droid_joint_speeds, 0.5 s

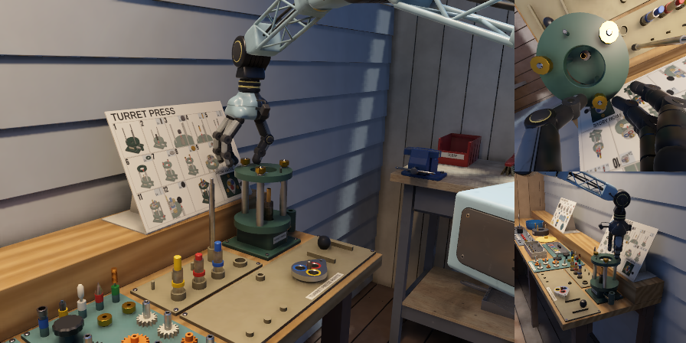R joints -4 65 -5 48 9 68 -89, 970 49 234, 0 6 -100, 4 100 6, 42, tips 0 -35 176, 30 59 178, 0 30 178, -30 59 178. Torso joints 702. Camera -99 604 488, 85 -47 -24, -48 -88 2

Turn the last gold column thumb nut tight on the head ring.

[0.00, 0.00, 0.00, -0.01, -0.01, 0.01, -0.03, 0.79, 0.000, 0.024, 0.000, 0.000, 0.000, 0.000, 0.000, -0.013, 0.004, 0.000, 0.000, 0.000, 0.000]
